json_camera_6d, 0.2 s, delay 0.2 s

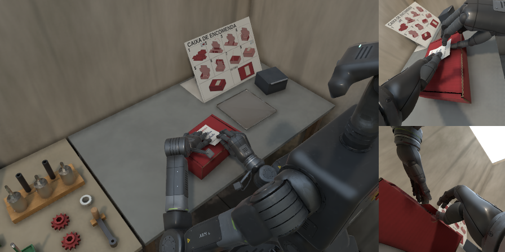R 126 52 1211, -51 -27 82, -31 -83 -47, 14, tips 14 32 124, 23 61 125, 6 61 126, -10 40 66, -21 40 59. L 28 120 1211, 11 64 76, -29 75 -59, 30, tips 55 -104 75, 27 -145 95, 4 -153 103, -17 -144 99, -40 -122 85. Base. Camera 1838, 0 -71 -71
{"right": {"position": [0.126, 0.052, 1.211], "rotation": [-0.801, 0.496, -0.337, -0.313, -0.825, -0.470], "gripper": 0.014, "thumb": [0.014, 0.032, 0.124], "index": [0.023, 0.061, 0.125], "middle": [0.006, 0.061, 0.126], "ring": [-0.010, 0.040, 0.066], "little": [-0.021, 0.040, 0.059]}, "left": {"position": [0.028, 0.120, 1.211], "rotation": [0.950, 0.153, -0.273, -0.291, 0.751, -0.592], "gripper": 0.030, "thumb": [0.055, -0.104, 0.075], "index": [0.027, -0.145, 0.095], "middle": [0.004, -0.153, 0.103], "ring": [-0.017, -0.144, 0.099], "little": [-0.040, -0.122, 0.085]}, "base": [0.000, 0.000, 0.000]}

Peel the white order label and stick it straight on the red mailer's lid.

{"right": {"position": [0.132, 0.056, 1.206], "rotation": [-0.800, 0.496, -0.337, -0.314, -0.825, -0.469], "gripper": 0.014, "thumb": [0.015, 0.033, 0.124], "index": [0.023, 0.060, 0.125], "middle": [0.006, 0.061, 0.126], "ring": [-0.010, 0.040, 0.066], "little": [-0.021, 0.040, 0.059]}, "left": {"position": [0.028, 0.127, 1.214], "rotation": [0.950, 0.142, -0.278, -0.291, 0.721, -0.629], "gripper": 0.016, "thumb": [0.056, -0.103, 0.075], "index": [0.027, -0.145, 0.096], "middle": [0.003, -0.142, 0.113], "ring": [-0.018, -0.144, 0.097], "little": [-0.040, -0.122, 0.086]}, "base": [0.000, 0.000, 0.000]}
